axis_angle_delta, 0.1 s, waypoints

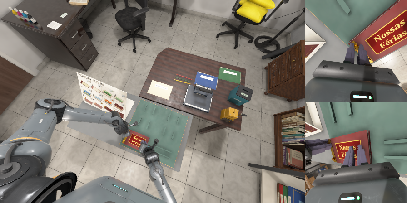R 212 94 53, 32 44 -84, -1 -88 -47, 13. L 245 239 50, 0 0 -100, -79 -61 0, 15. Base. Camera 212 20 979, 34 13 -93, 35 -94 0

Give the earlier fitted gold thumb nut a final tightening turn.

right position: -0.1 -0.1 -0.3; rotation: -0.99 0.12 0.04 0.6; gripper: 1.4
left position: 0.0 0.0 0.1; rotation: 0.00 0.00 -1.00 9.4; gripper: 2.7
base: 0.0 0.0 0.0
